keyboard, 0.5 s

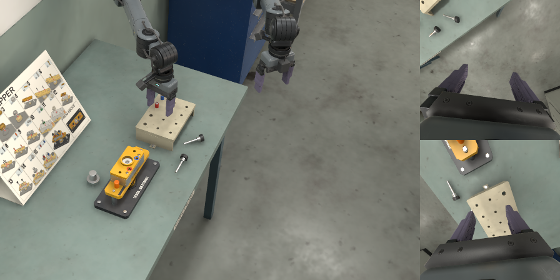R -56 1308 1414, -3 100 -5, -82 0 57, 68. L 298 1168 1405, 0 100 0, 88 0 47, 94. Base. Camera 1461, 6 72 70, 100 -8 0

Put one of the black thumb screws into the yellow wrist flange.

R> d93 f28 w3 k13 e19 j14 x28
